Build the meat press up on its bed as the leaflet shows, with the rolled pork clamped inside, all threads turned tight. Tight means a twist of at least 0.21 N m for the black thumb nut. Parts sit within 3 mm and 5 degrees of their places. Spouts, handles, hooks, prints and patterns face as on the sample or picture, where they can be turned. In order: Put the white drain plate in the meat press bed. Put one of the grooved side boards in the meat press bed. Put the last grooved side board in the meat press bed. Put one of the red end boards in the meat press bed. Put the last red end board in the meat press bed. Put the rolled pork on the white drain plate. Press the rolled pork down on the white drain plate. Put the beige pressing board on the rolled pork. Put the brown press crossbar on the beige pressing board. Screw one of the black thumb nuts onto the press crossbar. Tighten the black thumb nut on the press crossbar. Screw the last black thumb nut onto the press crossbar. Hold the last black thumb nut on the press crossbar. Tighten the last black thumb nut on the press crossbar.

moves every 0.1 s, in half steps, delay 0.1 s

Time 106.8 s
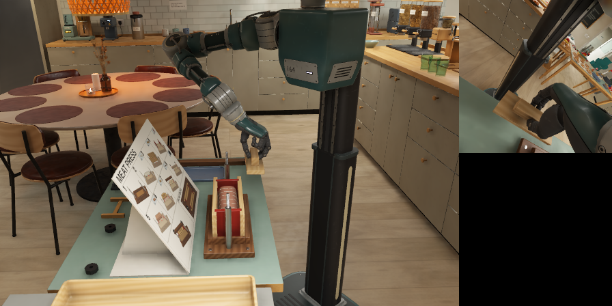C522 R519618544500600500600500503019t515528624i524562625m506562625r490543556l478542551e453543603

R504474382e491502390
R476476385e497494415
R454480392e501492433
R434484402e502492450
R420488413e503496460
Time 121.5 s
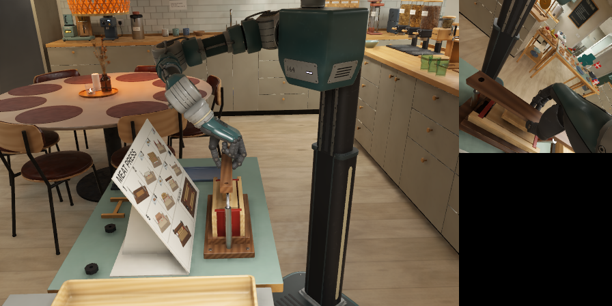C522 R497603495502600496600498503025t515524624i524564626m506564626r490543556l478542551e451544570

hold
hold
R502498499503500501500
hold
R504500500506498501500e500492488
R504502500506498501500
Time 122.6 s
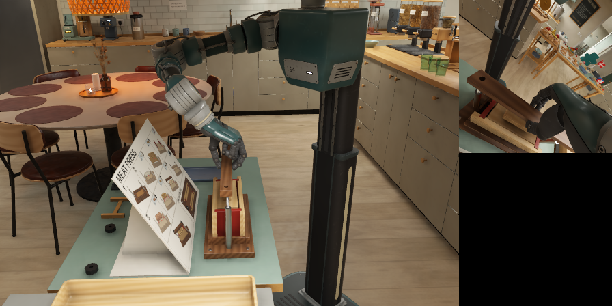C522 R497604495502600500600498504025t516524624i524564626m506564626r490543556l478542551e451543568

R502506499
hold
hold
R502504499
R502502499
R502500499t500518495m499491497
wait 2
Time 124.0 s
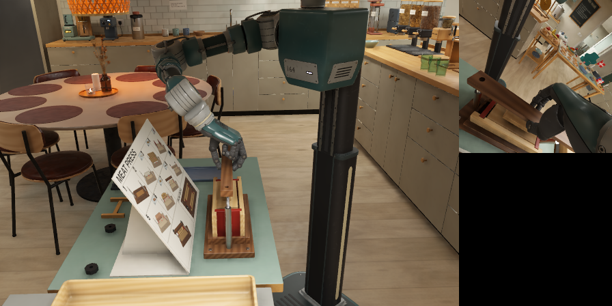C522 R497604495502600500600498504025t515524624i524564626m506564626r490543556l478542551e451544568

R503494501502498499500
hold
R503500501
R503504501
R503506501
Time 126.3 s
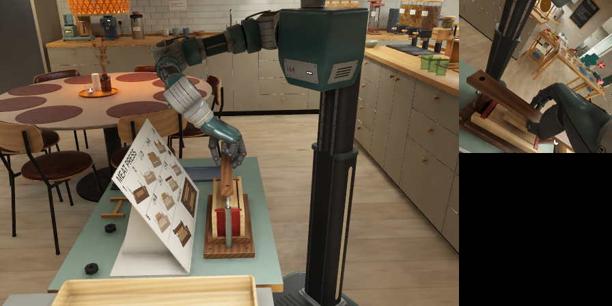C522 R497603496502600501600498505025t515524624i524564626m506564626r490543556l478542551e451543568

R504500500498500501500
R504502500497500499500
R503502501496500500500
R503504501496500500500t500518495
R503504501
R502506499
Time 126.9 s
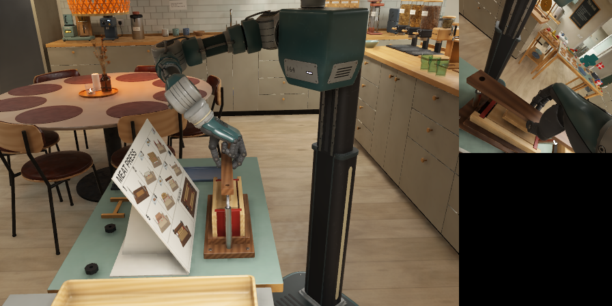C522 R497603496502600498600498505025t515524624i524564626m506564626r490543556l478542551e451544569

R503506498
R503506498
R503504501
R503502501
hold
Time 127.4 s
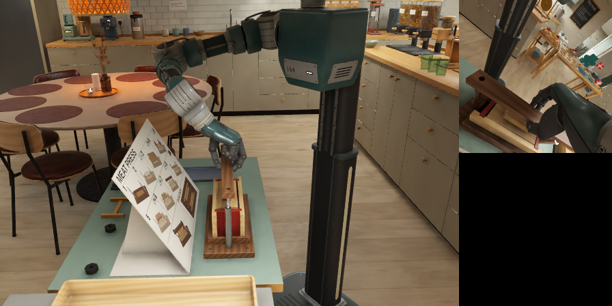C522 R497605496502600498600498505025t514524624i524564626m506564626r490543556l478542551e451545569

R504500500
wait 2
R502498499
R502494499
R502490499e497488499
R503486501
R503488501
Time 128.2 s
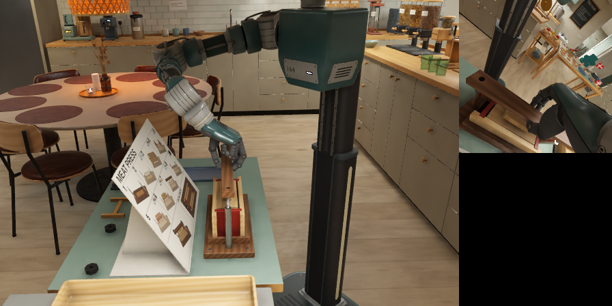C522 R497604496503600498600498505025t514524624i524564626m506564626r490543556l478542551e451544569

R504492500
hold
hold
hold
R503500501500502500500
hold
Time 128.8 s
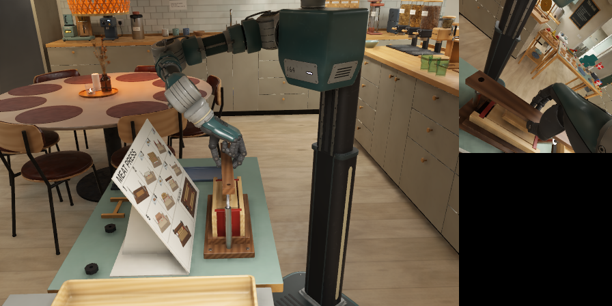C522 R497603496502600498600498505025t514524624i524564626m506564626r490543556l478542551e451543569

R503502501499502498500
R503504501499504498500
R503506501
R502506499
R503506498
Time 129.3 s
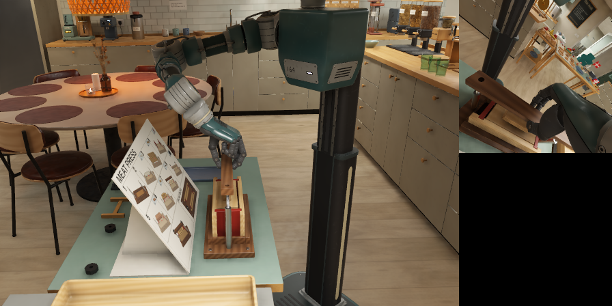C522 R497604496504600497600497502025t514524624i524564626m506564626r490543556l478542551e451544570

R503506498
R503504501
R503502501
hold
hold
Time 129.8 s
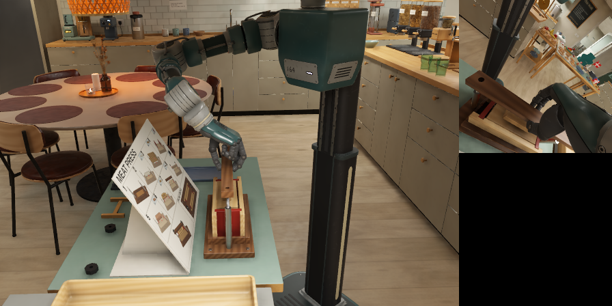C522 R497605496503600497600497502025t514524624i524564626m506564626r490543556l478542551e451545570

hold
R502504499
R502512499
R503522501t502518496m500490496
R503530501
R504532500
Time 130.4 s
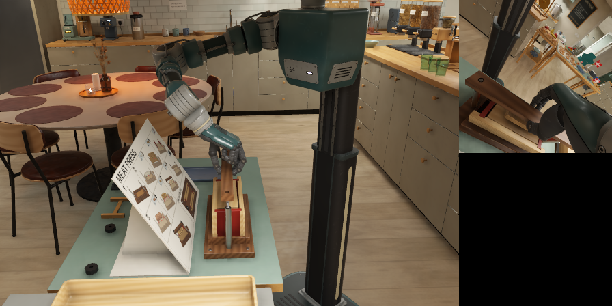C522 R497609496503600497600497502025t514524624i524564626m506564626r490543556l478542551e451546570

R504528500
R502518499
R502508499
hold
hold
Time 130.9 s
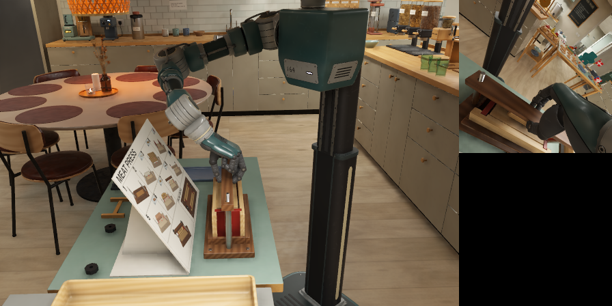C522 R497614496504600497600497502025t514524624i524564626m506564626r490543556l478542551e452550569

hold
Rt501514497i500493498m500492497
Rt500505499i500498499m500497499
R502498499t500499500i500501500m500501500
R502496499t500499500i499502500
R502492499t500498500i499502500m500502500
R504484500t500498500i500502500m500502500
R504470500t500495500i500507500m500507500r500499501l500499501e496482500
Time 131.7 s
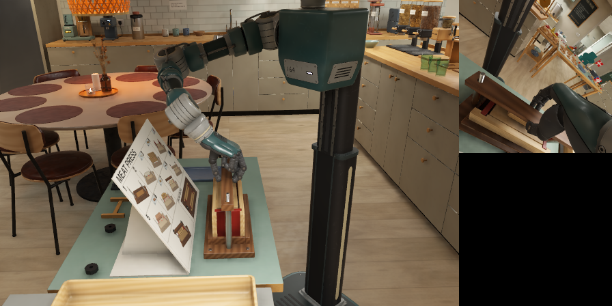C522 R497613496504600497600497502030t514522625i523566626m506566626r490543556l478542551e452549570

R503460501t501495500i500508500m500509499r500499502e494476501
R502466499t501497500m500507499r500498506l500499504e496482500
R503480501t501501500m500503499r500499504l501497505e497490499
R503492501r500497504l501498506
Rr500499505l500500503
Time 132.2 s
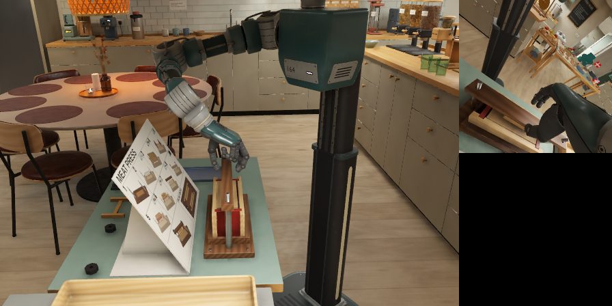C522 R497606496503600497600497502042t515518625i523574626m506575625r490541561l478539555e451545570

Rl500501503
Rl501500502
Rr500500502l501500502
R502498499r500500501
R502494499
R502484499
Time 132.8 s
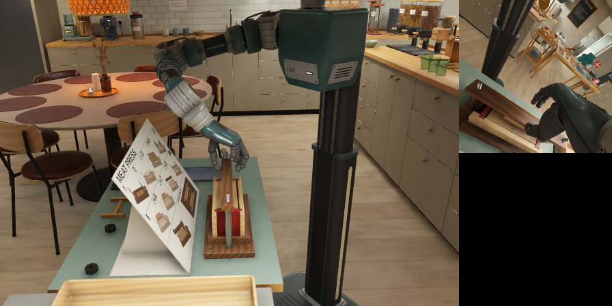C522 R497606496503600497600497502040t515519625i523575626m506575625r490540566l479539559e451545570

R504476500
R504470500
R503468501
R502476499
R502486499
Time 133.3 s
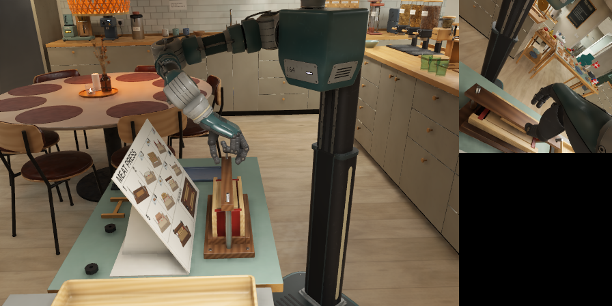C522 R497599496503600497600497502040t515519625i523575626m506575625r490540566l479539559e450542570

hold
hold
R504500500
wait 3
B501500503
B503501510
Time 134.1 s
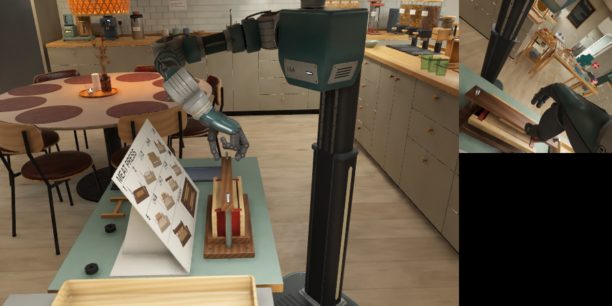C522 R497598496503600497600497502040t515519625i523575626m506575625r490540566l479539559e450541570

B506502522
B509504534
B512505545
B515507553
B517508561
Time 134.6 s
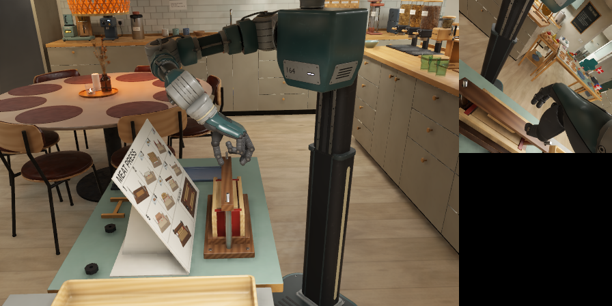C522 R501598486504600498599497512040t515519625i523575626m506575625r490540566l479539559e447541555

B518508568
B519509574
B520509577
B521510579
B521510579
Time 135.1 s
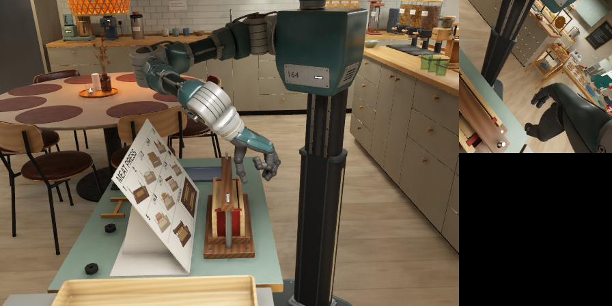C522 R517598461504600499593497537040t515519625i523575626m506575625r490540566l479539559e447541515

B520510577
B519509573
B518508569
B516507562
B514506554
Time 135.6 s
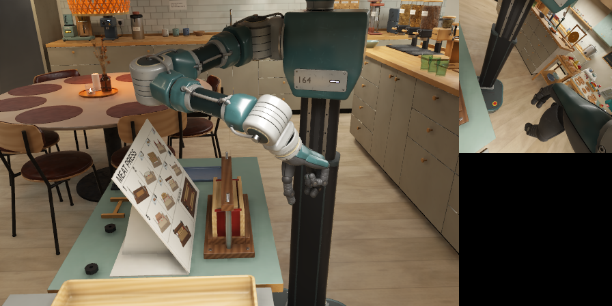C522 R541598439504600500579497561040t515519625i523575626m506575625r490540566l479539559e458541471

B512505544
B509504534
B506502523
B503501512
hold
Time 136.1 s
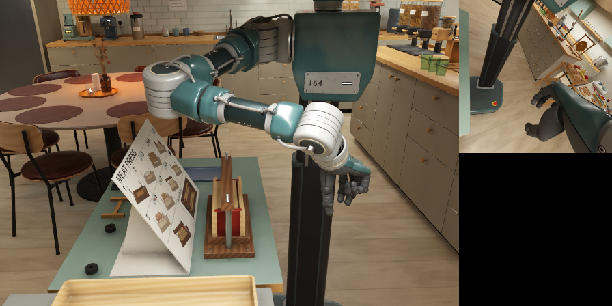C522 R556598431504600501569497573040t515519625i523575626m506575625r490540566l479539560e469541450

hold
hold
hold
R503500501
R499500498500502500500t500494500i500505500m500505500
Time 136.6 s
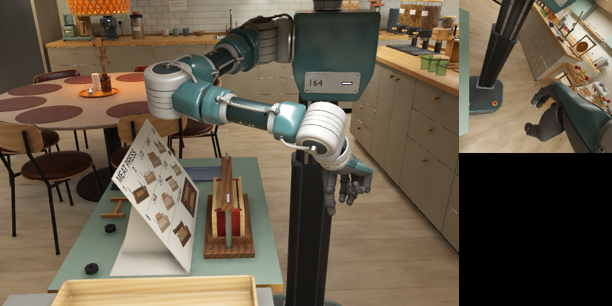C522 R556598431504600500568497573040t515519625i523575626m506575625r490540566l479539560e470541449

R491500496500504500500t500489500i500511500m500511500
R472504485500510500500t500484500i500516500m500516500
R451508471500516500500m500512500
R427510458498524501500
R408512451499532503500e452496544
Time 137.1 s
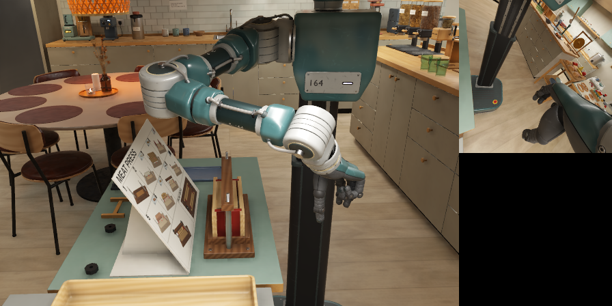C522 R550599427505600500573496568069t515505625i523589626m506589625r490540566l479539560e466542452

R397514451501536502500e451496550
R392516454500538500500e454496550
R387516459498540501500e456498554
R385514463499540503500e460496553
R384514473501540502500e465496550
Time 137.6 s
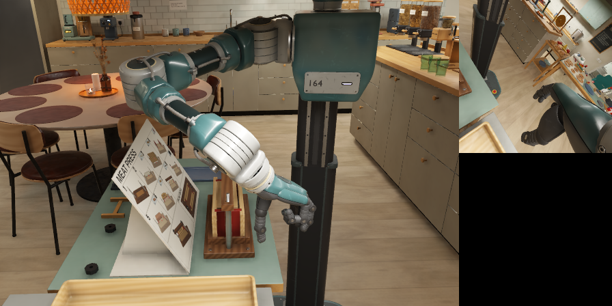C522 R522603414504600499591497540074t515502625i523591626m506591625r490540566l479539560e453541466

R382514481501542502500e466498554
R380514490499544503500e466496559
R380514497499544503500e469494560
R381514506499542503500
R383514516501542502500
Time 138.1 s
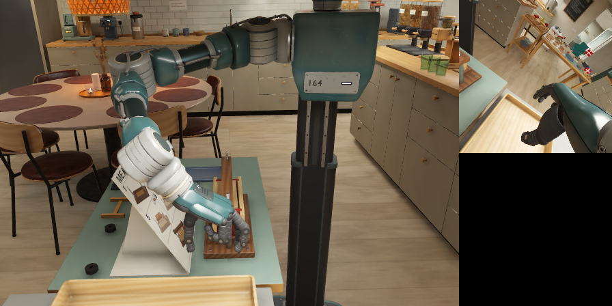C522 R489607408502600499600498501074t515502625i523591626m506591625r490540566l479539560e443539481

R385514527500544500500
R385514534500544500500
R387514542501542502500e483486560
R392516551501542502500
R395514558499542503500
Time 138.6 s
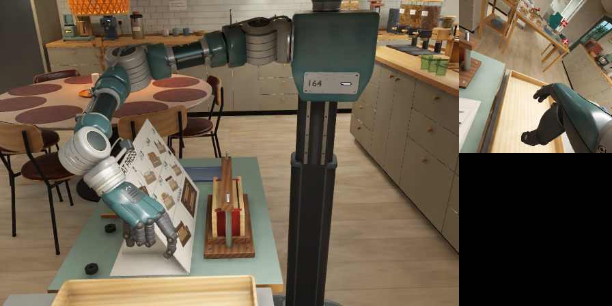C522 R457611415502600499592498462074t515502625i523591626m506591625r490540566l479539560e437538499

R396516565501540502500
R403520568501538502500
R410528570500536500500
R419542570500532500500
R428556566501528502500
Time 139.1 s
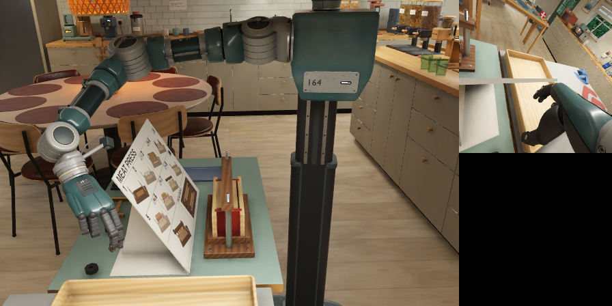C522 R429617431501600499572499431074t515502625i523591626m506591625r490540566l479539560e435534515

R445566555501522502500
R461566543501518502500
R476562526
R490554514500504500500
R499542506
